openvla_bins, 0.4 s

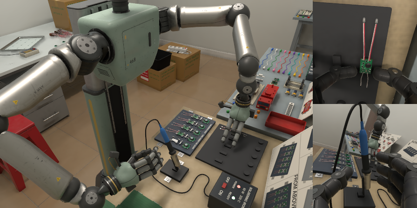R -15 171 783, 75 -48 46, 55 5 -83, 38, tips 0 -29 145, 23 27 146, 0 27 146, -23 27 147. L 354 122 1018, 3 83 55, 59 -46 67, 22, tips 0 21 129, 23 -100 131, 0 -19 130, -23 -101 130. Base. Camera 711, -4 -82 -57

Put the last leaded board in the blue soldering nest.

128 128 128 128 128 128 78 128 128 128 128 128 128 128 128 128 128 128 128 128 133 131 128 128 128 45 128 129 129 128 129 130 128 127 130 128 127 127 128 128 128
